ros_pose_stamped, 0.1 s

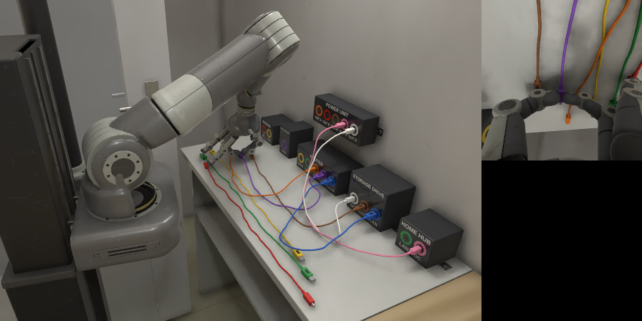R 431 488 21, -6 19 -98, -100 -6 5, 3, tips 0 -15 157, 30 116 165, 0 11 159, -30 124 158. Camera 123 -699 648, 22 85 -47, 97 -25 0
pose: {position: {x: 0.4309, y: 0.4880, z: 0.0208}, orientation: {x: -0.722, y: 0.684, z: 0.087, w: 0.051}}
gripper: {position: 0.0033}
thumb: {thumb_x: 0.0000, thumb_y: -0.0154, thumb_z: 0.1574}
index: {index_x: 0.0303, index_y: 0.1156, index_z: 0.1647}
middle: {middle_x: 0.0000, middle_y: 0.0112, middle_z: 0.1591}
ring: {ring_x: -0.0303, ring_y: 0.1239, ring_z: 0.1577}

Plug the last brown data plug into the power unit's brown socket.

pose: {position: {x: 0.4306, y: 0.4943, z: 0.0143}, orientation: {x: -0.721, y: 0.686, z: 0.087, w: 0.052}}
gripper: {position: 0.0000}
thumb: {thumb_x: 0.0000, thumb_y: -0.0076, thumb_z: 0.1530}
index: {index_x: 0.0303, index_y: 0.1210, index_z: 0.1599}
middle: {middle_x: 0.0000, middle_y: -0.0007, middle_z: 0.1528}
ring: {ring_x: -0.0303, ring_y: 0.1239, ring_z: 0.1579}
